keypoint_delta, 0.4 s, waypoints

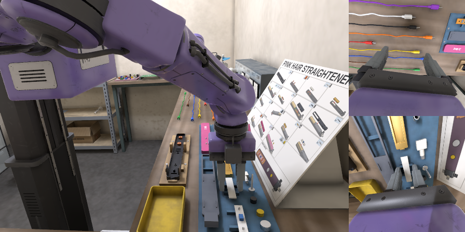R 109 323 446, 0 100 -1, 99 -1 -11, 30. L 124 227 1040, 16 99 -3, -24 0 -97, 94. Base. Camera 348, -2 32 95, 100 7 0

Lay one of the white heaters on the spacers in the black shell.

R500500500530500497470500503 L500500500 B500500500
